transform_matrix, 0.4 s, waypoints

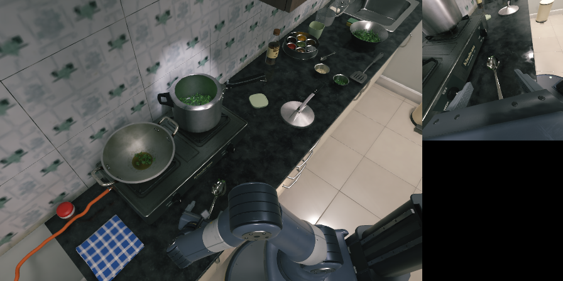R 370 -177 925, -32 -75 -57, -92 39 0, 95. Camera 369 193 1873, -2 -58 -82, -100 4 0
matrix: -0.224 -0.921 -0.319 0.370 -0.529 0.390 -0.754 -0.177 0.818 -0.001 -0.575 0.925; gripper: 0.095

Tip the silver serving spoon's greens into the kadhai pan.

matrix: -0.223 -0.919 -0.324 0.369 -0.524 0.393 -0.756 -0.176 0.822 0.002 -0.569 0.938; gripper: 0.110
